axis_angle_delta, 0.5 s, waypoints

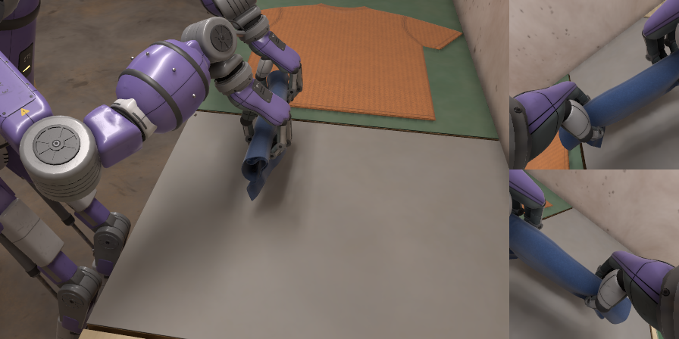R 538 -86 953, -7 0 -100, 100 1 -7, 15, tips 15 28 124, 21 58 125, 4 58 125, -13 54 122. L 535 81 954, -7 0 -100, -100 -1 7, 20, tips 15 -26 125, 21 -61 126, 4 -61 125, -13 -54 122. Base. Camera 652 -844 1508, -13 77 -62, 98 18 1

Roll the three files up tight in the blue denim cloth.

right position: 0.0 0.0 0.4; rotation: -0.22 0.80 -0.56 0.2; gripper: 1.3; thumb: 0.1 0.2 -0.1; index: 0.0 -0.1 -0.1; middle: 0.0 0.0 0.0; ring: 0.0 -0.1 0.0
left position: 0.0 0.1 0.4; rotation: 0.31 0.92 -0.22 0.1; gripper: 0.5; thumb: 0.0 -0.4 -0.1; index: 0.0 0.3 -0.1; middle: 0.0 0.2 -0.1; ring: 0.0 0.0 0.0
base: 0.0 0.0 0.0
